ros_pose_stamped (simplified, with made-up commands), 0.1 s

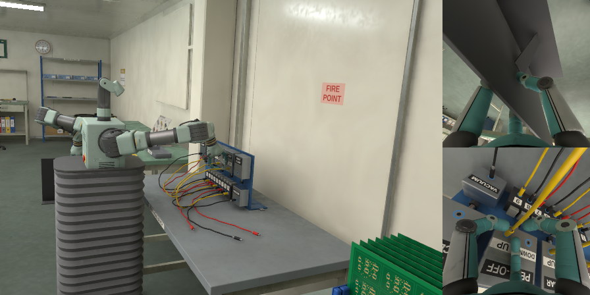R 616 -112 190, 44 -1 -90, 2 100 0, 29, tips 0 -21 132, 18 10 133, -22 11 133. L -64 677 51, -2 25 -97, 3 -97 -25, 0, tips 0 7 147, 5 -6 146, -4 -6 145. Base. Camera -199 -1840 650, 41 89 -18, 91 -41 6
right_pose: {position: {x: 0.6159, y: -0.1117, z: 0.1897}, orientation: {x: 0.010, y: 0.974, z: -0.002, w: 0.228}}
right_gripper: {position: 0.0286}
right_thumb: {thumb_x: 0.0000, thumb_y: -0.0212, thumb_z: 0.1325}
right_index: {index_x: 0.0180, index_y: 0.0103, index_z: 0.1327}
right_middle: {middle_x: -0.0222, middle_y: 0.0113, middle_z: 0.1332}
left_pose: {position: {x: -0.0639, y: 0.6772, z: 0.0509}, orientation: {x: -0.992, y: -0.017, z: 0.007, w: 0.128}}
left_gripper: {position: 0.0000}
left_thumb: {thumb_x: 0.0000, thumb_y: 0.0068, thumb_z: 0.1465}
left_index: {index_x: 0.0051, index_y: -0.0059, index_z: 0.1463}
left_middle: {middle_x: -0.0038, middle_y: -0.0063, middle_z: 0.1451}
base: {forward: 0.0000, left: 0.0000, turn_left: 0.000}

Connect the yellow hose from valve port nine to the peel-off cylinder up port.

right_pose: {position: {x: 0.5897, y: -0.1116, z: 0.2200}, orientation: {x: 0.015, y: 0.978, z: 0.001, w: 0.206}}
right_gripper: {position: 0.0360}
right_thumb: {thumb_x: 0.0000, thumb_y: -0.0253, thumb_z: 0.1324}
right_index: {index_x: 0.0214, index_y: 0.0129, index_z: 0.1327}
right_middle: {middle_x: -0.0232, middle_y: 0.0133, middle_z: 0.1332}
left_pose: {position: {x: -0.0641, y: 0.6764, z: 0.0545}, orientation: {x: -0.991, y: -0.017, z: 0.006, w: 0.129}}
left_gripper: {position: 0.0575}
left_thumb: {thumb_x: 0.0000, thumb_y: -0.0307, thumb_z: 0.1141}
left_index: {index_x: -0.0347, index_y: 0.0199, index_z: 0.0972}
left_middle: {middle_x: 0.0339, middle_y: 0.0197, middle_z: 0.0991}
base: {forward: 0.0000, left: 0.0001, turn_left: 0.000}
